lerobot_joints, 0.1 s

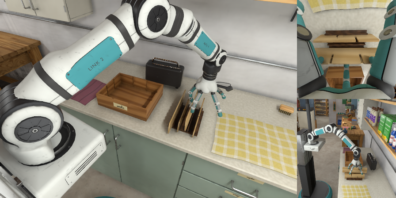R joints 23 55 70 0 55 -156, 673 -259 149, 0 0 -100, -69 73 0, 150, tips 0 -119 127, 112 -37 129, 48 69 147, -27 37 150, -81 -25 147. Torso joints 868. Base. Camera -35 -370 717, 66 39 -64, 53 -85 2
{"j1.pos": 22.9, "j2.pos": 55.2, "j3.pos": 70.3, "j4.pos": -0.1, "j5.pos": 54.5, "j6.pos": -156.4, "grip.pos": 95, "thumb_x.pos": 0.0, "thumb_y.pos": -118.8, "thumb_z.pos": 126.9, "index_x.pos": 112.2, "index_y.pos": -36.7, "index_z.pos": 129.4, "middle_x.pos": 48.2, "middle_y.pos": 68.8, "middle_z.pos": 147.4, "ring_x.pos": -27.0, "ring_y.pos": 36.7, "ring_z.pos": 149.6, "little_x.pos": -80.6, "little_y.pos": -24.7, "little_z.pos": 146.8, "t1.pos": 868.4, "forward.pos": 0.0, "left.pos": 0.0, "turn_left.pos": 0.0}

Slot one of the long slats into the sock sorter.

{"j1.pos": 21.6, "j2.pos": 49.3, "j3.pos": 75.7, "j4.pos": 0.4, "j5.pos": 54.7, "j6.pos": -150.0, "grip.pos": 85, "thumb_x.pos": 0.0, "thumb_y.pos": -118.7, "thumb_z.pos": 126.9, "index_x.pos": 112.1, "index_y.pos": -36.7, "index_z.pos": 129.4, "middle_x.pos": 44.3, "middle_y.pos": 73.4, "middle_z.pos": 146.7, "ring_x.pos": -18.5, "ring_y.pos": 25.4, "ring_z.pos": 146.7, "little_x.pos": -83.3, "little_y.pos": -20.9, "little_z.pos": 146.0, "t1.pos": 868.4, "forward.pos": 0.0, "left.pos": 0.1, "turn_left.pos": 0.0}
